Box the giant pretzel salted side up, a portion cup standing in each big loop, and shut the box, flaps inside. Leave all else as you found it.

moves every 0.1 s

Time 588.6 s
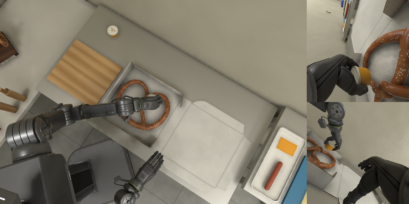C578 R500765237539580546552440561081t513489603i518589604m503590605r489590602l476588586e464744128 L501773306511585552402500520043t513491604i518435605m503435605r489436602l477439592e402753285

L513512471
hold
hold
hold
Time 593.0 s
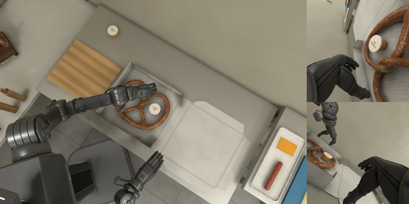C578 R500765237539580546552440561081t513489603i518589604m503590605r489590602l476588586e464744128 L491771324505585552400500510067t513501605i518421606m504421605r489421602l476420590e396750291

L468498560500493500500
L468498560500493500500
L468499560500493500500
L467499560501493500500
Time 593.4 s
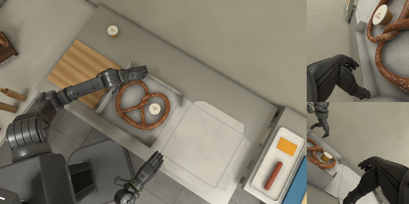C578 R500765237539580546552440561081t513489603i518589604m503590605r489590602l476588586e464744128 L482771342501585552400500503067t513501605i518421606m504421605r489421602l476420590e389745299

L467499560501493500500
L467499560501493500500e489484518
L468498560501493500500e492484518
L468498560501494500500e494484518
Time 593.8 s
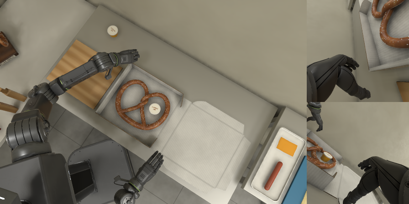C578 R500765237539580546552440561081t513489603i518589604m503590605r489590602l476588586e464744128 L470771365497585553400500494067t513501605i518421606m504421605r489421602l476420590e384739305

L468498560501494500500
L468499560500493500500
L468499559500493500500
L469500558500493500500
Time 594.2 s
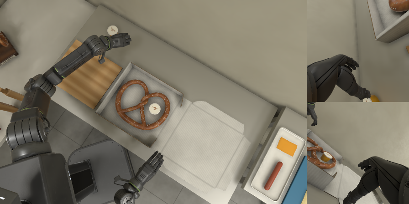C578 R500765237539580546552440561081t513489603i518589604m503590605r489590602l476588586e464744128 L461771384494585552401500487067t513501605i518421606m504421605r489421602l476420590e383733312

L470504555501494500500
L472509551501494500500
L474515546501495500500
L480515535501496501500
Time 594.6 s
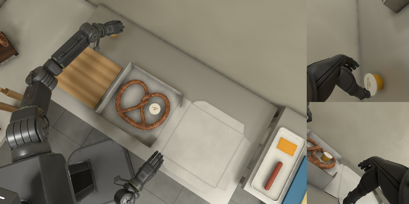C578 R500765237539580546552440561081t513489603i518589604m503590605r489590602l476588586e464744128 L450775404490585551402500480067t513501605i518421606m504421605r489421602l476420590e387727319

L488510520501497501500
hold
L498501501
L499499499
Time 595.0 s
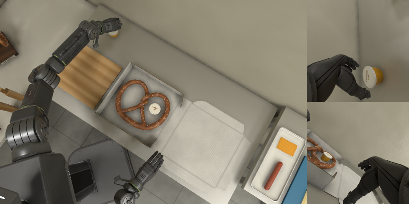C578 R500765237539580546552440561081t513489603i518589604m503590605r489590602l476588586e464744128 L448777408488585552402500478067t513501605i518421606m504421605r489421602l476420590e390726321

hold
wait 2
L500499498
L501498497
hold
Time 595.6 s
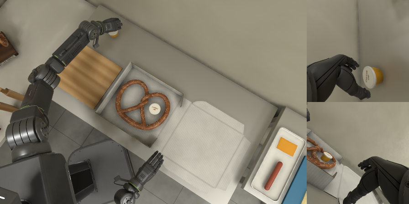C578 R500765237539580546552440561081t513489603i518589604m503590605r489590602l476588586e464744128 L448777407488585552402500478067t513501605i518421606m504421605r489421602l476420590e390726321

hold
L500499499
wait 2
L499512499t500503500i500496500m500497500r500496500l500497499
L499524499t500504500i500495500m500496500r500495500l500496498
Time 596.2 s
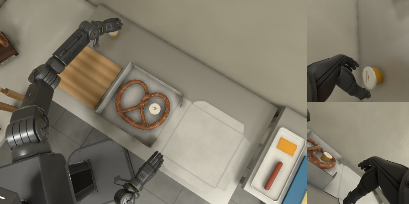C578 R500765237539580546552440561081t513489603i518589604m503590605r489590602l476588586e464744128 L448777407488585552402500478069t513501605i518420606m504420606r489420602l476420590e390726321

L499530499
L499527499t500502500
L500517499
L499508498m500499500
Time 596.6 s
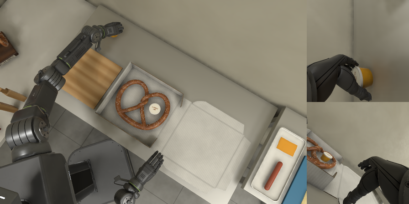C578 R500765238539580546552440561081t513489603i518589604m503590605r489590602l476588586e464744128 L448787408488585552402500478076t512505604i518416606m504417606r489416602l477418589e395728320

hold
hold
hold
hold
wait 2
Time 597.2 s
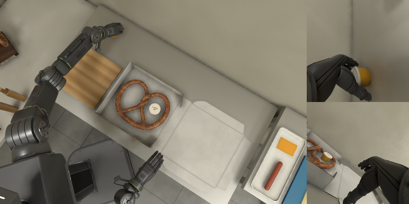C578 R500765237539580546552440561081t513489603i518589604m503590605r489590602l476588586e464744128 L448788407488585552402500478076t512505604i518416606m504416606r489416602l477418589e395729320

hold
L499498499
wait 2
Lt500495500i500504500m500504500r500505500l500505502
hold
Lt500496500i500503500m500504500r500505500l500505502
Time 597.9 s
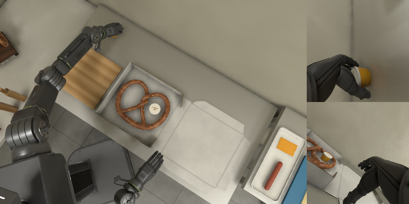C578 R500765237539580546552440561081t513489603i518589604m503590605r489590602l476588586e464744128 L448787407488585552402500478068t513501605i518420606m504420606r489420602l477424591e395729320

Lt500496500i500503500m500505500r500505500l500505501
Lt500496500i500503500r500505500l500505500
Lt500496500i500503500m500505500r500505500l500503500
Lt500496500i500503500m500505500r500505500l499500499
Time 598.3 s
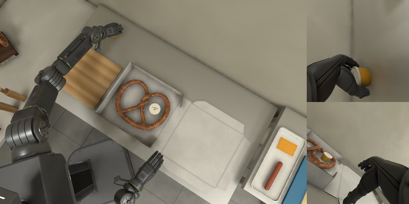C578 R500765237539580546552440561081t513489603i518589604m503590605r489590602l476588586e464744128 L448787407488585552402500478060t513496605i518424606m504425606r489426602l478432593e395729320

Lt500496500i500503500m500505500r500505500l499498498
Lt500496500i500503500m500505500r500505500
Lt500496500i500503500m500505500r500505500
Lt500496500i500503500m500505500r500505500l500502499
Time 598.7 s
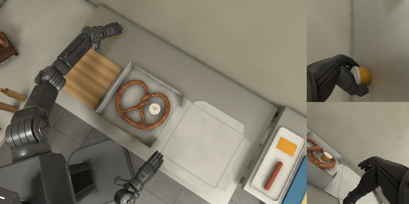C578 R500765237539580546552440561081t513489603i518589604m503590605r489590602l476588586e464744128 L448787407488585552402500478050t513492605i518427606m504431606r489433602l477430592e395729320

Lt500496500i500503500m500505500r500505500l500505500
Lt500501500i500504500m500500499r500505500l500506500
Li500504500r500499500l500506500
Li500504500m500499500l500506500
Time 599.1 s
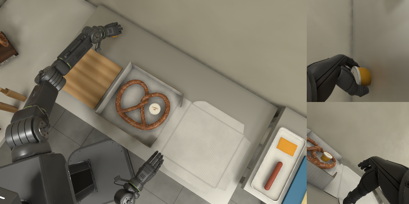C578 R500765237539580546552440561081t513489603i518589604m503590605r489590602l476588586e464744128 L448787407488585552402500478049t513493605i518432606m504432605r489435602l477438591e395729320

Li500505500l500505500
Li500506500l500505500
Lt500496500i500502500m500501500r500501500l500496500
Lt500490499i500502499m500502499
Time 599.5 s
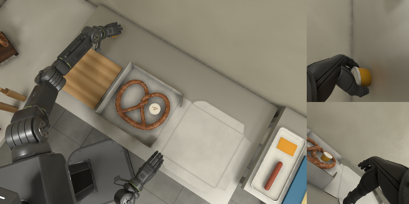C578 R500765237539580546552440561081t513489603i518589604m503590605r489590602l476588586e464744128 L448787407488585552402500478048t513493605i518434606m504432605r489434602l477439592e395729320

Lt501485499i500504499m500503499r500502500
Lt501488499i499506499
Lt500488499i499510499m500505500r500502500l500501500
L500493498l500502500
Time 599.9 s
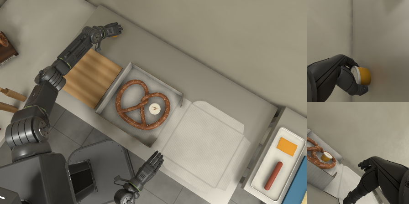C578 R500765238539580546552440561081t513489603i518589604m503590605r489590602l476588586e464744128 L448787407488585552402500478044t513490604i518434605m504433605r489435602l477437592e395729320

L500483497t500488499r500502499
L501471494500501500500m500504499
L502461489
L506459478500503499500e474498495
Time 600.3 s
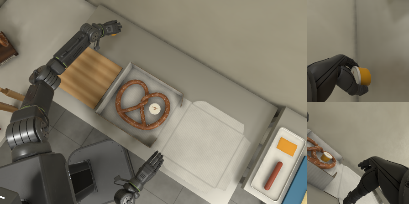C578 R500765238539580546552440561081t513489603i518589604m503590605r489590602l476588586e464744128 L449778405489585552402500479044t513491604i518434605m503434605r489436602l477438592e390727320

L510466464500505499500e473503488
L514476451500506500500
L517485443500507500500
L518491438500508500500
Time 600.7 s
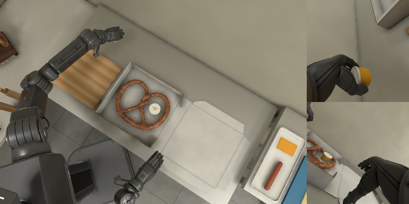C578 R500765237539580546552440561081t513489603i518589604m503590605r489590602l476588586e464743128 L454770390492585553401500486044t513491604i517434605m503434605r489436602l477438592e381729315

L518495437500508500500
L519498436499508500500
L519499436499508500500
L519500435499509500500
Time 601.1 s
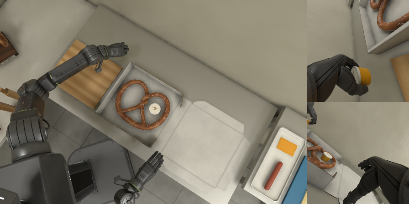C578 R500765238539580546552440561081t513489603i518589604m503590605r489590602l476588586e464743128 L460770369497585553400499495044t513491604i517434605m503434605r489436602l477438592e376734307

L519499435500509499500e495516476
L519500435500508499500
L520499436500508499500
L520500436499508500500
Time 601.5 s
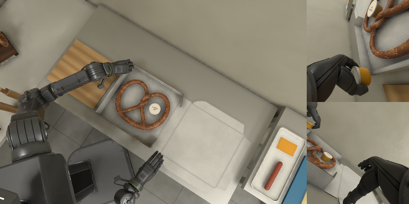C578 R500765237539580546552440561081t513489603i518589604m503590605r489590602l476588586e464743128 L466770350502584554400500504044t513491604i517434605m503434605r489436602l477438592e375739299

L519500437499508500500
L517503441499508500500
L516508447500507500500
L514512453500506500500
